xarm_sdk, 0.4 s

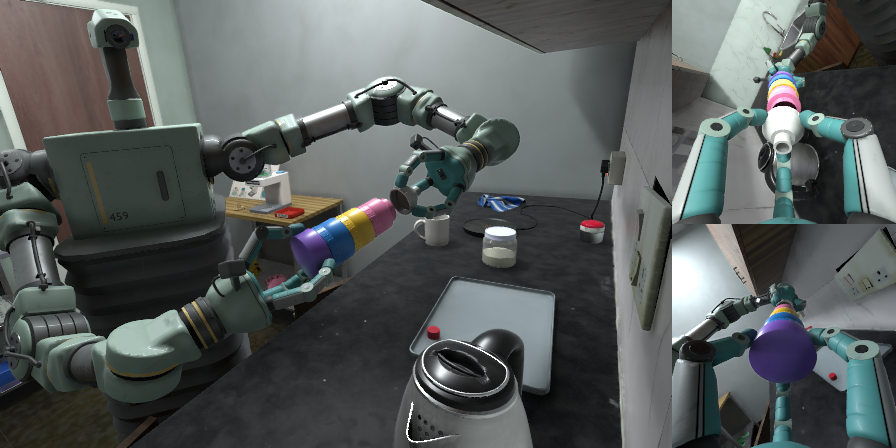R 438 286 266, -31 92 24, 30 33 -89, 63, tips 0 -41 146, 34 18 146, -34 18 146. L 381 466 315, 28 -92 -27, -89 -15 -42, 41, tips 0 27 145, 25 -14 146, -24 -14 146. Base. Camera 916 201 469, -92 24 -31, 28 96 -8
right.set_servo_cartesian([437.8, 285.9, 266.4, -75.0, -22.3, 12.9])
right.set_gripper_position(377)
right.move_thumb(0.0, -40.9, 145.8)
right.move_index(34.4, 18.3, 145.7)
right.move_middle(-34.2, 18.2, 145.8)
left.set_servo_cartesian([381.1, 466.4, 314.8, -122.2, -60.1, -134.4])
left.set_gripper_position(243)
left.move_thumb(0.0, 27.5, 144.9)
left.move_index(25.4, -14.2, 145.6)
left.move_middle(-24.4, -14.4, 145.6)
base.move(0.0, 0.0, 0.0)

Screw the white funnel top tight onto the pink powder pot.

right.set_servo_cartesian([437.1, 285.6, 267.0, -75.0, -22.2, 12.8])
right.set_gripper_position(288)
right.move_thumb(-1.0, -4.1, 130.9)
right.move_index(-0.8, -2.5, 128.7)
right.move_middle(4.1, -9.7, 121.9)
left.set_servo_cartesian([384.2, 455.8, 311.5, -120.9, -62.0, -134.8])
left.set_gripper_position(154)
left.move_thumb(0.0, -2.5, 128.8)
left.move_index(-13.6, 8.0, 117.6)
left.move_middle(14.2, 8.1, 116.8)
base.move(0.1, 0.0, 0.0)
